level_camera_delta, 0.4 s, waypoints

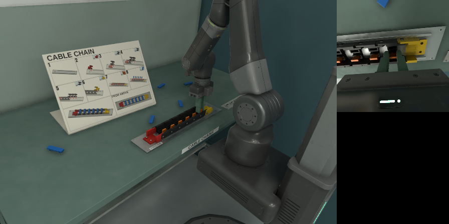R 184 559 970, 7 100 -6, 69 0 72, 17. Base. Camera 593, 4 52 86, 100 -8 0

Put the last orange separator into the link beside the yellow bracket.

R502503498507500508483 B500500500
